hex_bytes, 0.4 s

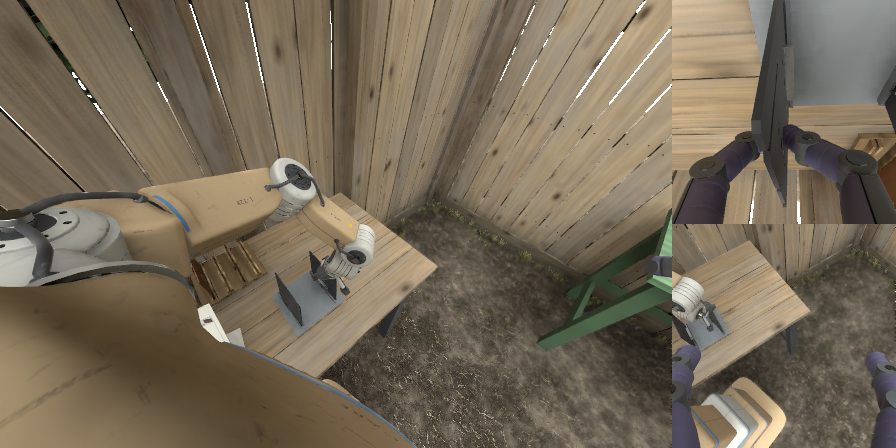R 341 157 101, -9 73 68, 100 8 5, 126, tips 0 -74 146, 0 74 147. L -48 659 411, -28 86 43, -80 4 -60, 0, tips 0 4 145, 0 -9 146. Base. Head 36 46. Camera 771, 0 72 69, 100 0 0

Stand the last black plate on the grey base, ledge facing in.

80080080080080080000080080080080080080081C7DE82979D80E83BFFF800800800800800800800800800800800
